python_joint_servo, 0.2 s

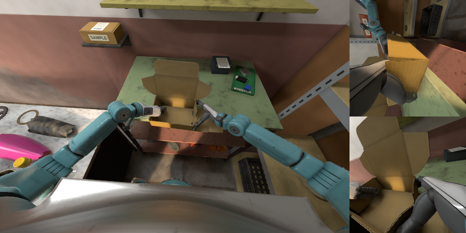R joints 33 42 -56 102 49 -21 64, 476 -58 835, -4 83 -55, 100 4 -2, 96, tips 14 -33 109, 21 128 107, 4 123 114. L joints 22 33 -33 107 48 -44 -73, 513 128 824, 71 -2 -70, 1 100 -2, 28, tips 15 -25 124, 21 -69 126, 4 -69 126. Torso joints 298. Base. Head 4 57. Camera 141 5 1340, 54 4 -84, 7 -100 0
right.servo_j([0.569, 0.731, -0.974, 1.786, 0.850, -0.360, 1.112])
right.gripper.move(0.096)
right.move_thumb(0.014, -0.033, 0.109)
right.move_index(0.021, 0.128, 0.107)
right.move_middle(0.004, 0.123, 0.114)
left.servo_j([0.381, 0.578, -0.579, 1.870, 0.845, -0.764, -1.282])
left.gripper.move(0.028)
left.move_thumb(0.015, -0.025, 0.124)
left.move_index(0.021, -0.069, 0.126)
left.move_middle(0.004, -0.069, 0.126)
torso.move(0.298)
base.move(0.000, 0.000, 0.000)
head.move(0.070, 0.998)

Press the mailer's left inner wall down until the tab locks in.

right.servo_j([0.557, 0.718, -0.965, 1.780, 0.829, -0.364, 1.119])
right.move_thumb(0.014, -0.029, 0.112)
right.move_index(0.021, 0.126, 0.109)
right.move_middle(0.004, 0.122, 0.115)
left.servo_j([0.372, 0.566, -0.577, 1.869, 0.811, -0.762, -1.269])
left.gripper.move(0.027)
left.move_thumb(0.016, -0.027, 0.124)
left.move_index(0.021, -0.068, 0.125)
